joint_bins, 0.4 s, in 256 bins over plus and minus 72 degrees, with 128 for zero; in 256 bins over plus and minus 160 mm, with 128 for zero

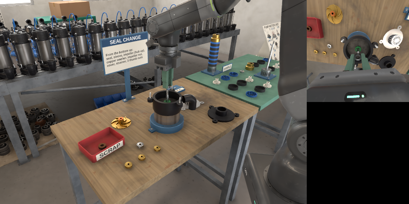R joints 27 29 83 0 68 0, 460 -275 187, 0 1 -100, -45 -89 0, 20. Torso joints 376. Camera 400 492 534, 13 -86 -49, -99 -15 -1

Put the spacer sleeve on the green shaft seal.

128 128 129 128 127 128 36 128
